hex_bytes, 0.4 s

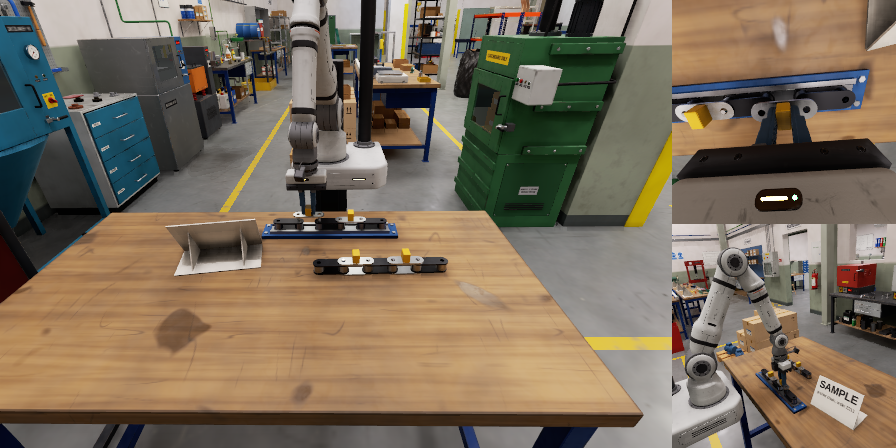R -88 469 874, 0 100 0, -100 0 1, 17. Base. Camera 551, -1 51 86, 100 1 0

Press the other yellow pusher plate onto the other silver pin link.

80D7FC894800800800FFF805800800
